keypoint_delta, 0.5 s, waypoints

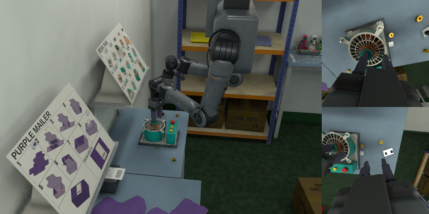R 10 949 1739, -21 98 -2, -12 0 99, 36. L -27 1013 1587, -1 100 -1, 57 2 82, 43. Base. Camera 1134, 0 51 86, 100 0 0

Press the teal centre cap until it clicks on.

R500500500499499507501499493 L499495498502499504501500504 B500500500
